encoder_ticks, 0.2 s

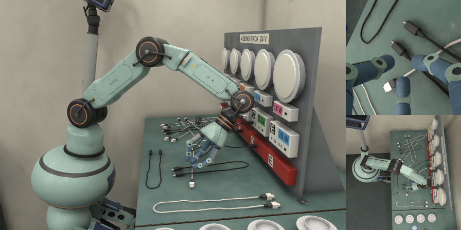R joints 24 36 78 -16 92 -27, 354 -257 849, -66 -9 -74, 74 9 -67, 24, tips 0 -20 147, 17 10 147, -17 10 146. Torso joints 128. Base. Camera 248 -1053 1252, 6 96 -29, 100 -7 -4
2319,2454,2938,1862,3091,1736,24,0,-20,147,17,10,147,-17,10,146,128,0,0,2048

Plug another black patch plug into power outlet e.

2323,2448,2958,1860,3077,1736,24,0,-20,147,17,10,147,-18,10,147,128,0,0,2048
